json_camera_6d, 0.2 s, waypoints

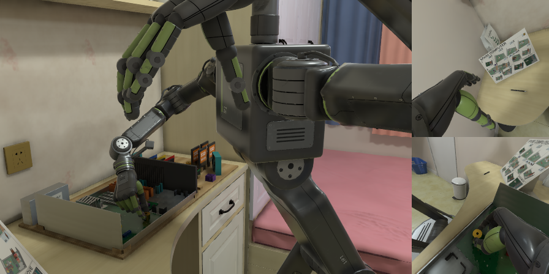R -184 229 1078, 45 88 17, -12 25 -96, 8, tips 15 30 124, 15 63 125, 7 45 63, -10 42 56, -22 42 51. L -18 -37 375, 0 97 26, 97 -7 23, 96, tips 15 12 123, 21 -106 124, 4 -106 125, -13 -107 122, -28 -104 102. Base. Camera 531, -1 -97 -25
{"right": {"position": [-0.184, 0.229, 1.078], "rotation": [0.886, -0.410, -0.214, -0.116, 0.250, -0.961], "gripper": 0.008, "thumb": [0.015, 0.030, 0.124], "index": [0.015, 0.063, 0.125], "middle": [0.007, 0.045, 0.063], "ring": [-0.010, 0.042, 0.056], "little": [-0.022, 0.042, 0.051]}, "left": {"position": [-0.018, -0.037, 0.375], "rotation": [-0.244, -0.254, 0.936, 0.970, -0.066, 0.235], "gripper": 0.096, "thumb": [0.015, 0.012, 0.123], "index": [0.021, -0.106, 0.124], "middle": [0.004, -0.106, 0.125], "ring": [-0.013, -0.107, 0.122], "little": [-0.028, -0.104, 0.102]}, "base": [0.000, 0.000, 0.000]}

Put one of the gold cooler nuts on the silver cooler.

{"right": {"position": [-0.186, 0.233, 1.078], "rotation": [0.871, -0.439, -0.220, -0.117, 0.250, -0.961], "gripper": 0.000, "thumb": [0.018, 0.051, 0.117], "index": [0.018, 0.044, 0.118], "middle": [0.007, 0.045, 0.063], "ring": [-0.010, 0.042, 0.056], "little": [-0.022, 0.042, 0.051]}, "left": {"position": [-0.017, -0.037, 0.375], "rotation": [-0.242, -0.239, 0.941, 0.970, -0.068, 0.232], "gripper": 0.096, "thumb": [0.015, 0.012, 0.123], "index": [0.021, -0.106, 0.124], "middle": [0.004, -0.106, 0.125], "ring": [-0.013, -0.107, 0.122], "little": [-0.028, -0.104, 0.102]}, "base": [0.000, 0.000, 0.000]}
